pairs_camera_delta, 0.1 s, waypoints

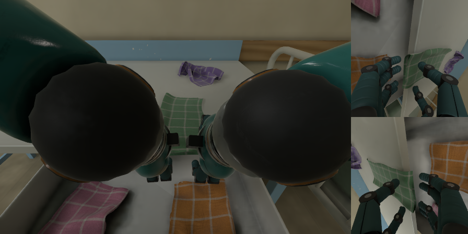R 55 69 332, -6 27 96, -6 96 -27, 41, tips 0 -30 146, 12 28 146, -12 28 147. L -28 65 328, 8 27 96, -7 -96 27, 35, tips 0 27 146, 12 -25 146, -12 -25 147. Base. Head 0 34. Camera 1058, 0 -83 -56

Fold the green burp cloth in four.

R: position x=-1 y=+5 z=+3 rotation rx=-0.2 ry=+0.0 rz=+0.0 grip=-6 thumb thumb_x=+0 thumb_y=+4 thumb_z=+0 index index_x=+0 index_y=-2 index_z=+0 middle middle_x=+0 middle_y=-3 middle_z=+0 | L: position x=+1 y=+3 z=+4 rotation rx=+0.0 ry=+0.2 rz=+0.2 grip=-1 thumb thumb_x=+0 thumb_y=+0 thumb_z=+0 index index_x=+0 index_y=+1 index_z=+0 middle middle_x=+0 middle_y=+0 middle_z=+0 | base forward=+0 left=+1 turn_left=+0.0
